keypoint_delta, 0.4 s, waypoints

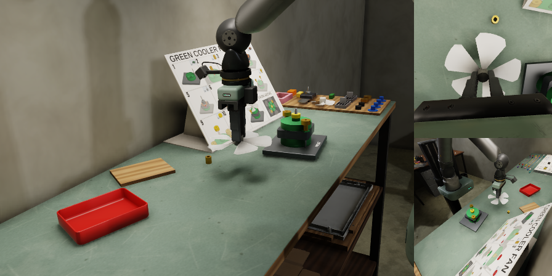R 54 303 896, 1 100 0, 43 0 91, 20. Base. Camera 404, -2 33 95, 100 7 0

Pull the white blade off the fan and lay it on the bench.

R437547445508499517491499481 B500499500
